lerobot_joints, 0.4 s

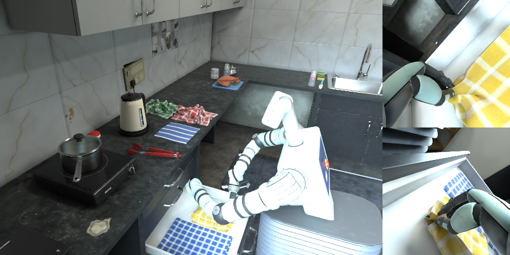R joints 65 48 -79 109 77 -44 -15, 392 -40 493, 0 1 -100, -13 99 1, 0, tips 13 36 103, 20 47 105, 4 51 105. L joints 67 16 -45 59 88 -67 -36, 577 -40 491, 0 0 -100, -3 100 0, 0, tips 13 -37 102, 20 -46 105, 4 -46 104. Torso joints 58. Base. Camera 151 1133 1597, 35 -82 -45, -91 -41 2
{"right_j1.pos": 64.8, "right_j2.pos": 48.2, "right_j3.pos": -79.1, "right_j4.pos": 108.6, "right_j5.pos": 76.9, "right_j6.pos": -43.6, "right_j7.pos": -15.5, "right_grip.pos": 0, "right_thumb_x.pos": 13.1, "right_thumb_y.pos": 36.1, "right_thumb_z.pos": 102.5, "right_index_x.pos": 20.1, "right_index_y.pos": 46.8, "right_index_z.pos": 104.6, "right_middle_x.pos": 3.6, "right_middle_y.pos": 50.7, "right_middle_z.pos": 105.3, "left_j1.pos": 67.1, "left_j2.pos": 16.1, "left_j3.pos": -44.7, "left_j4.pos": 59.1, "left_j5.pos": 87.7, "left_j6.pos": -67.5, "left_j7.pos": -35.7, "left_grip.pos": 0, "left_thumb_x.pos": 13.3, "left_thumb_y.pos": -37.5, "left_thumb_z.pos": 102.5, "left_index_x.pos": 19.9, "left_index_y.pos": -46.0, "left_index_z.pos": 105.0, "left_middle_x.pos": 4.3, "left_middle_y.pos": -45.5, "left_middle_z.pos": 104.0, "t1.pos": 58.3, "forward.pos": 0.0, "left.pos": 0.0, "turn_left.pos": 0.0}

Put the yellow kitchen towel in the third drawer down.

{"right_j1.pos": 62.2, "right_j2.pos": 49.7, "right_j3.pos": -80.0, "right_j4.pos": 105.1, "right_j5.pos": 79.3, "right_j6.pos": -39.4, "right_j7.pos": -24.1, "right_grip.pos": 0, "right_thumb_x.pos": 16.4, "right_thumb_y.pos": 60.1, "right_thumb_z.pos": 89.6, "right_index_x.pos": 16.5, "right_index_y.pos": 30.8, "right_index_z.pos": 96.5, "right_middle_x.pos": 4.0, "right_middle_y.pos": 40.1, "right_middle_z.pos": 100.1, "left_j1.pos": 68.9, "left_j2.pos": 9.7, "left_j3.pos": -44.6, "left_j4.pos": 47.8, "left_j5.pos": 86.5, "left_j6.pos": -62.8, "left_j7.pos": -42.7, "left_grip.pos": 0, "left_thumb_x.pos": 16.2, "left_thumb_y.pos": -61.1, "left_thumb_z.pos": 89.2, "left_index_x.pos": 15.8, "left_index_y.pos": -27.9, "left_index_z.pos": 95.8, "left_middle_x.pos": 4.4, "left_middle_y.pos": -37.3, "left_middle_z.pos": 99.8, "t1.pos": 58.3, "forward.pos": 0.0, "left.pos": 0.2, "turn_left.pos": 0.0}
